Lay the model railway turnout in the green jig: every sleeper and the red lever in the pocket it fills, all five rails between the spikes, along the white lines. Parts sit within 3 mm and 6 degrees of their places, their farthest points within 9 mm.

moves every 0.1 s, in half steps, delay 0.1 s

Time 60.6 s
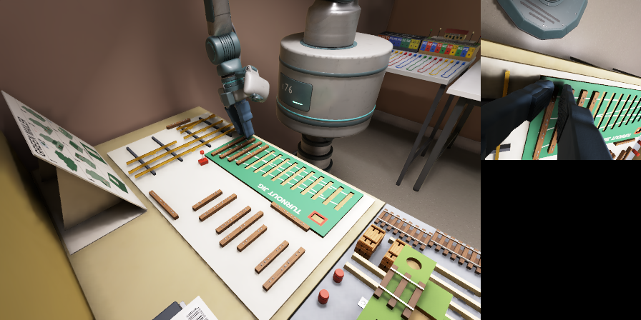C537 R507603420527593475563463431012e491448437

R456476520517494485500
R444486524522494482500
R437494528525494481500
R432496531527492479500
R429498532529492480500
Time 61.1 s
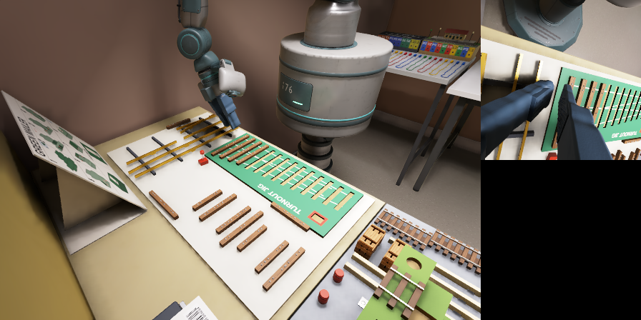C537 R495598425540591489561465429012e491447440

R425498531530492478500
R425498531530492478500
R426498529529490480500
R426498529529490480500
R426498527529492480500
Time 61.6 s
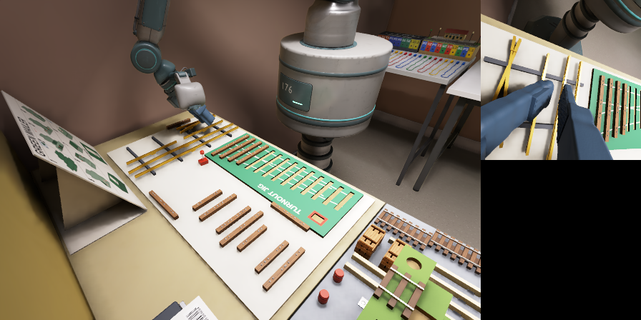C537 R475598432557581515560472425012e482463438

R426498527529492480500
R426498527527492479500
R431500526527492481500
R438500524526492483500
R450500520521492486500
